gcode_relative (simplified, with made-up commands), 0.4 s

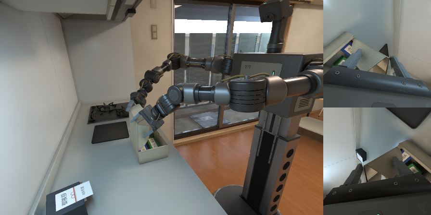R 718 -327 197, 61 44 -67, -50 -45 -74, 85. L 724 -122 198, 58 -47 -67, 47 -47 74, 85. Base. Camera 865 567 557, -33 -88 -35, -93 37 -3

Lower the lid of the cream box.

T1 G91 G1 X-16.6 Y3.3 Z-5.6 A0.1 B-7.9 C0.8 S85.1
T2 G91 G1 X-18.0 Y1.2 Z-6.7 A-0.5 B-7.3 C0.6 S84.6
